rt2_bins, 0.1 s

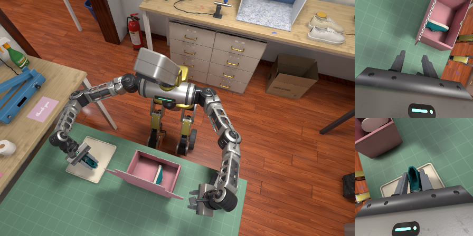R 517 -280 925, 25 62 -74, 93 -36 1, 30. L 583 238 1019, 3 -50 -86, -100 -6 0, 44. Base. Camera 684 198 1917, -46 -10 -88, -22 98 0

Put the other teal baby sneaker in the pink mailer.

0 125 139 134 128 128 113 255 128 128 128 128 128 128 154 128 128 128
